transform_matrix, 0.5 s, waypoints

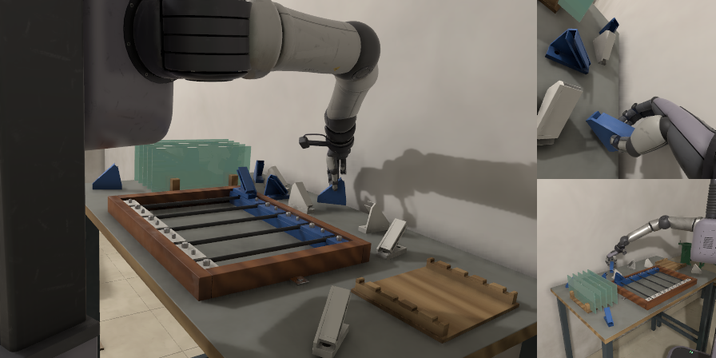R 677 -70 863, 6 -12 -99, 88 48 0, 20, tips 13 23 104, 19 56 105, 5 55 105, -8 34 52. Base. Camera -356 -530 1113, 82 52 -22, 55 -83 7
matrix: -0.476 0.877 0.065 0.677 0.869 0.480 -0.120 -0.070 -0.136 -0.001 -0.991 0.863; gripper: 0.020; thumb: 0.013 0.023 0.104; index: 0.019 0.056 0.105; middle: 0.005 0.055 0.105; ring: -0.008 0.034 0.052
base: 0.000 0.000 0.000

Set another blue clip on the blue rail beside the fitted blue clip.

matrix: -0.785 0.610 0.107 0.642 0.604 0.792 -0.084 -0.053 -0.136 -0.001 -0.991 0.928; gripper: 0.005; thumb: 0.013 0.033 0.101; index: 0.019 0.050 0.104; middle: 0.005 0.050 0.104; ring: -0.008 0.035 0.048
base: 0.000 0.000 0.001
